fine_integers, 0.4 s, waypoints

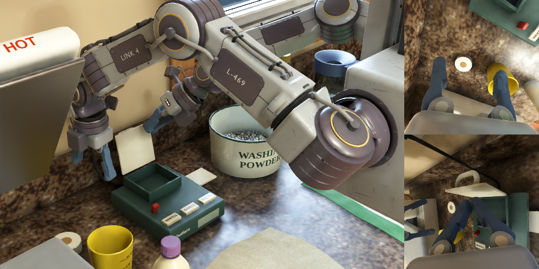R 541 120 173, 51 52 -68, 16 -84 -52, 0. L 507 295 167, 8 -3 -100, -98 -19 -7, 72. Base. Camera -317 814 784, 62 -61 -50, -70 -72 1
54145,11985,17264,-24592,-26,-7499,0,50698,29501,16739,-24001,19874,-1251,7200,0,0,0

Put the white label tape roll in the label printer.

44249,1461,19007,-25219,-42,-6305,81,50685,36358,10453,-25387,18881,-966,7200,-2,-11,0
